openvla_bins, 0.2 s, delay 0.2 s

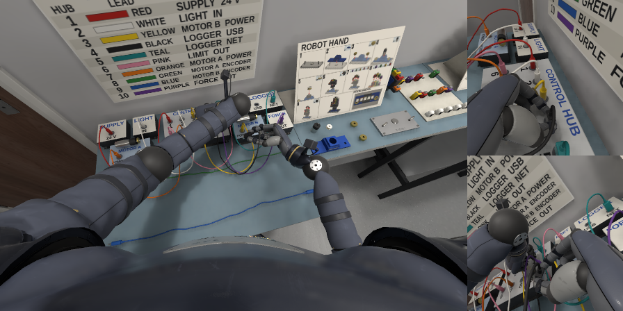R 59 -68 630, -97 -3 25, 14 -89 44, 5, tips 15 32 124, 16 60 126, 6 44 65, -10 42 58, -22 41 53. L -116 -174 768, -16 -14 98, 96 -25 12, 3, tips 16 -35 124, 16 -60 125, 6 -45 63, -10 -43 56, -22 -42 51. Base. Head 0 63. Camera 667, 0 -45 -89

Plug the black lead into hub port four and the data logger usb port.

128 128 128 128 128 128 0 128 128 128 128 128 128 128 128 128 128 128 128 128 128 128 128 127 126 128 128 128 0 128 128 128 128 128 128 128 128 128 128 128 128 128 128 128 128 128 128 128 128
